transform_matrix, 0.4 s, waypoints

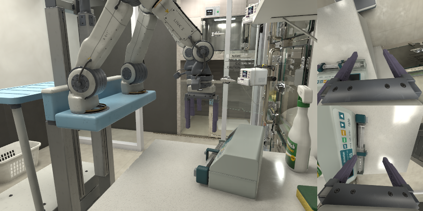R 660 -111 140, 0 0 -100, -99 16 0, 80. L 608 95 142, 7 0 -100, 16 99 1, 80. Camera 763 -817 375, -33 92 -22, 94 33 -2
right matrix: -0.157 -0.988 0.002 0.660 -0.988 0.157 0.001 -0.111 -0.001 -0.002 -1.000 0.140; gripper: 0.080
left matrix: -0.985 0.157 0.069 0.608 0.157 0.988 -0.005 0.095 -0.068 0.006 -0.998 0.142; gripper: 0.080

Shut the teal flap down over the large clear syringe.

right matrix: -0.150 -0.989 0.004 0.603 -0.989 0.150 -0.004 -0.127 0.003 -0.005 -1.000 0.170
left matrix: -0.985 0.157 0.069 0.608 0.157 0.988 -0.004 0.095 -0.069 0.007 -0.998 0.142
